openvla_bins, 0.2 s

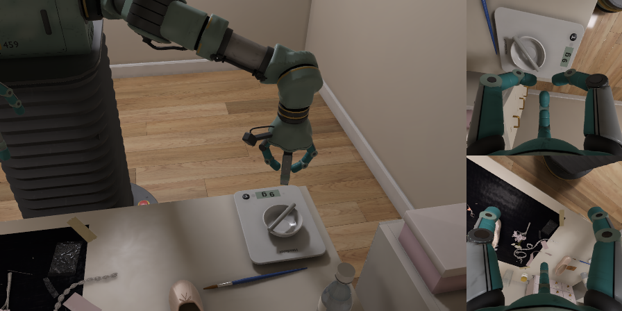R -457 -45 800, -3 77 64, 98 -10 16, 142, tips 0 -82 147, 71 41 147, -71 41 147. L 113 38 930, -2 77 63, -77 -41 48, 27, tips 0 22 133, 19 -11 133, -19 -11 133. Camera 761, 3 -77 -64

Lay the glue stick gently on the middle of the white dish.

128 128 128 128 128 128 255 128 128 128 128 128 128 128 128 128 125 120 127 128 128 128 49 128 128 128 128 128 128 128 128 128
